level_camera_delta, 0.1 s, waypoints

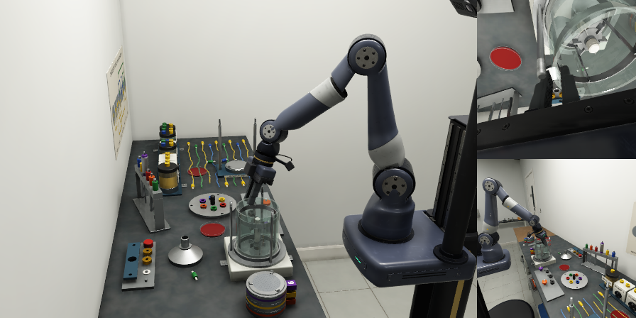R 37 675 1261, -32 94 -15, 39 -2 -92, 15. Base. Camera 1713, 0 39 92, 100 0 0

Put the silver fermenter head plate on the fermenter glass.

R500501500500500500500 B500501500
